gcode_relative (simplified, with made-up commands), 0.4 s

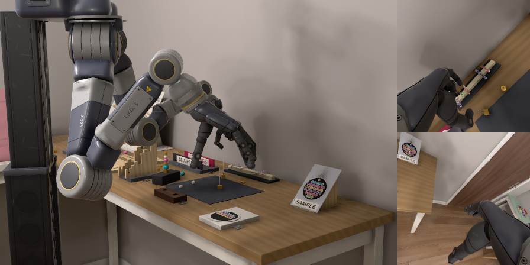R 348 -349 252, 0 0 -100, 100 0 0, 96, tips 15 -12 123, 21 106 124, 4 106 125, -13 107 122, -28 104 102. L 499 450 115, 0 -1 -100, -96 -28 1, 39, tips 15 -10 115, 15 -84 116, 6 -43 74, -10 -41 66, -21 -39 59. Base. Camera 182 -1493 528, 10 98 -18, 99 -11 -2

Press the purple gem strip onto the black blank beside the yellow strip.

T1 G91 G1 X0.0 Y0.3 Z0.1
T2 G91 G1 X16.0 Y78.4 Z-29.7 A0.1 B0.3 C13.2 S39.0
